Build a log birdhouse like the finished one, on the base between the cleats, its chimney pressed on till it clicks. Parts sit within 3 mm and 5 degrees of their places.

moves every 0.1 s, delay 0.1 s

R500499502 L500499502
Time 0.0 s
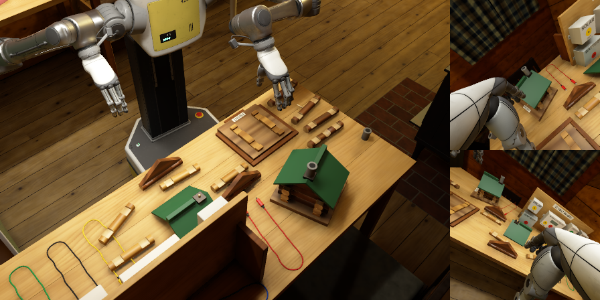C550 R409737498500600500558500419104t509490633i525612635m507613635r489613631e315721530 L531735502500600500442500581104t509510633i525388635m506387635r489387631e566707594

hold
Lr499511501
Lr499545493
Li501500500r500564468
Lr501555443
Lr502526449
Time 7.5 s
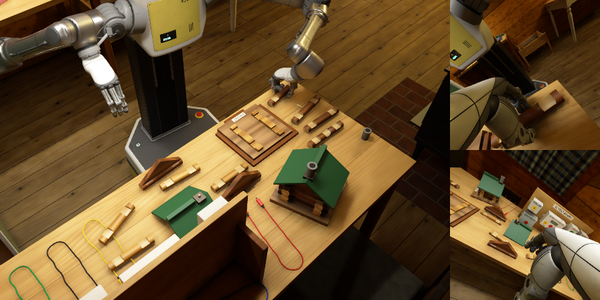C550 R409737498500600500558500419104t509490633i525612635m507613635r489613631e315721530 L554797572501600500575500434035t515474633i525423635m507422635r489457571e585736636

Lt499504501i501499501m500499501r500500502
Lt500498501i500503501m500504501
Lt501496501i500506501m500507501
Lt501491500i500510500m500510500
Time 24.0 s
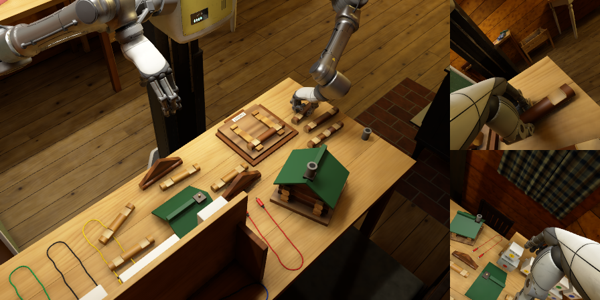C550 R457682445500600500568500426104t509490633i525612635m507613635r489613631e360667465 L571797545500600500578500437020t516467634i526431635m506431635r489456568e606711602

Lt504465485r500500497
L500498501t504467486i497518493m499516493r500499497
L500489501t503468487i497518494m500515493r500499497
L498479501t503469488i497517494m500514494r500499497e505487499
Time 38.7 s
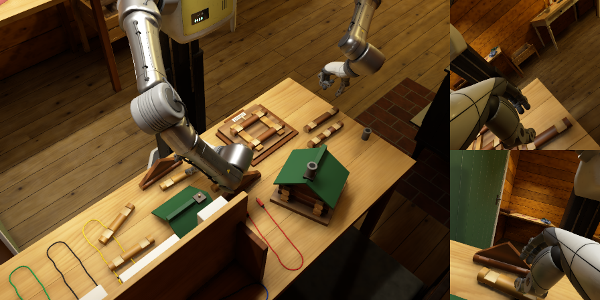C550 R462785469448585502444464575035t514525634i525576635m507577635r489544571e455688437 L591762538500600500564500423036t514476634i526423635m507423635r489457571e613690599

R499512501
R499511501
R499510501
R499510501
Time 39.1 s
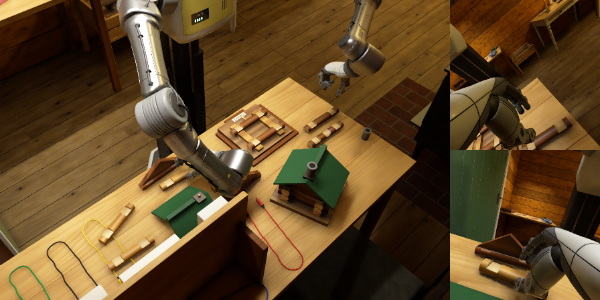C550 R462790469448585502444464574035t514525634i525576635m507576635r489544571e457692439 L591762538500600500564500423036t514476634i526423635m507423635r489457571e613690599

R500510501
R500509501
R499505501
hold
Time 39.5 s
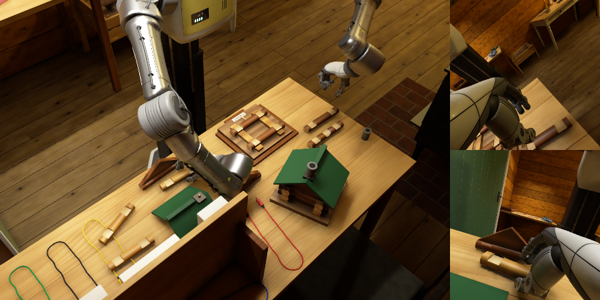C550 R462795469447585502444464574034t515526634i525576635m507576635r489544571e458696440 L591762538500600500564500423036t514476634i526423635m507423635r489457571e613690599

Rt500501501i500497500m500496500
Rt501504501i500493500m500493500
Rt501507501i500490500m500490500
Rt501508500i500495500m500495500
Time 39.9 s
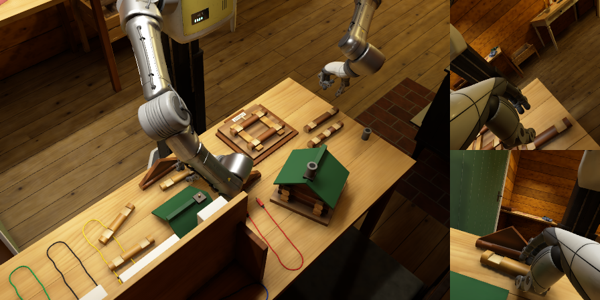C550 R462795469448585501444464575026t515530634i525572635m507571636r489544571e458696440 L591762538500600500564500423036t514476634i526423635m507423635r489457571e613690599

Rt500499500i500499500m500499500
Rt501513496i499494498m500493497r500500499
Rt502526490i498487495m499486493r500500497
Rt504535485i497482493m499482491
Rt504534486r500500497
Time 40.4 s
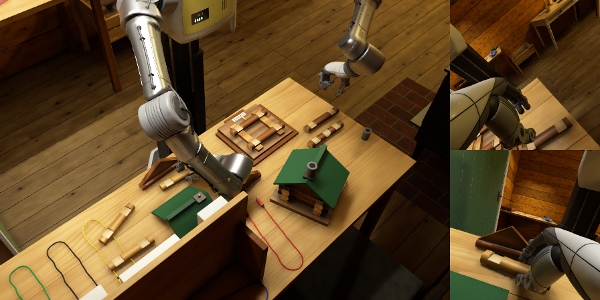C550 R462795469448585502444464574022t515531634i526569635m507570636r489544571e458696440 L591762538500600500564500423036t514476634i526423635m507423635r489457571e613690599

Rt504534486m500482492r500500497
Rt503533486r500500497
Rt503533485i498483494r500500497
Rt503533485r500501497
